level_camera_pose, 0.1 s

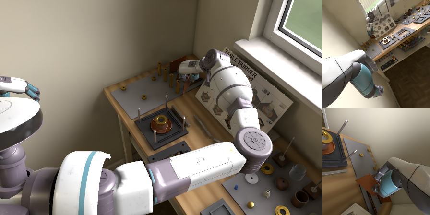R 131 969 1046, 7 93 36, -92 -8 39, 0, tips 22 49 153, 33 66 155, 9 66 154. L -543 843 754, 0 100 1, -87 1 -48, 58, tips 21 -19 153, 30 -97 154, 6 -97 155. Base. Camera 1100, 0 75 66, 100 0 0
R533742511507593536408492539000t500500500i500500500m500500500 L364711439500600501413501452058t500500500i500500500m500500500 B500500500

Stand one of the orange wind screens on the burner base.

R530742504500593536403491521000t504529488i497485493m499487493 L364711438500600501413500452058m500500499
